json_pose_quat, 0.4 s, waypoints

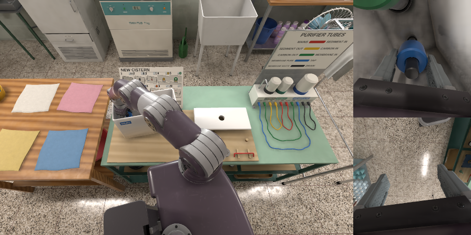R 292 -306 487, 0 0 -100, 0 100 0, 94. L -206 641 165, 2 0 -100, -53 -85 -1, 56. Base. Head 76 60. Camera -45 68 1032, 12 49 -86, 97 -24 0
{"right": {"position": [0.292, -0.306, 0.487], "rotation": [0.000, 0.000, 1.000, 0.000], "gripper": 0.094}, "left": {"position": [-0.206, 0.641, 0.165], "rotation": [0.002, -0.962, 0.274, -0.008], "gripper": 0.056}, "base": [0.000, 0.000, 0.000], "head": [1.324, 1.042]}

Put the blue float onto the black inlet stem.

{"left": {"position": [-0.206, 0.640, 0.163], "rotation": [-0.001, -0.961, 0.276, -0.010], "gripper": 0.046}, "base": [0.000, 0.000, -0.001]}
